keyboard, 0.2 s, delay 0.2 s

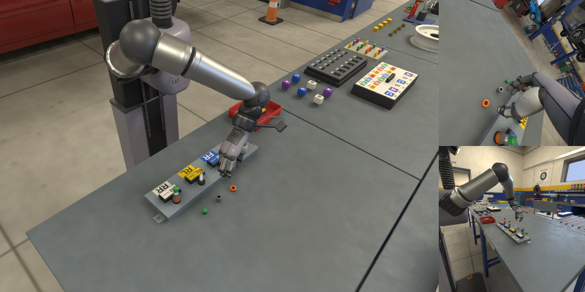R 62 588 553, 0 100 0, -59 0 -81, 33, tips 13 16 104, 20 62 105, 5 63 105, -8 34 55. Base. Camera 1524, 3 68 74, 100 -4 0

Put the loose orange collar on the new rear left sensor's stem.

> f14 q1 middle 0 -1 -1
